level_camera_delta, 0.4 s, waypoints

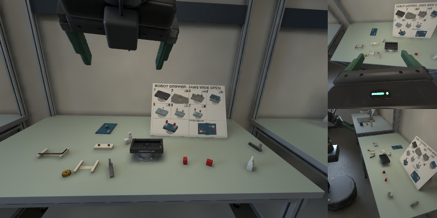R -67 0 268, -20 59 78, 98 4 22, 110. Base. Camera 396, 1 32 95, 100 -4 0

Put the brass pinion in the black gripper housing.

R501500500500500500500 B503527500
